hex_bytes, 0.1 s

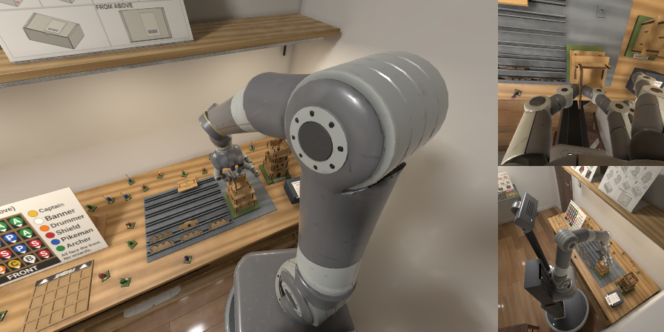R -68 584 430, 8 100 4, 90 -9 42, 0, tips 0 -14 175, 30 98 175, 0 9 177, -30 95 176. Base. Camera 1646, 0 77 64, 100 0 0

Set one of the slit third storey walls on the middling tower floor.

7FE80581A800800800FF1800800800800800800800800800800800800800800800
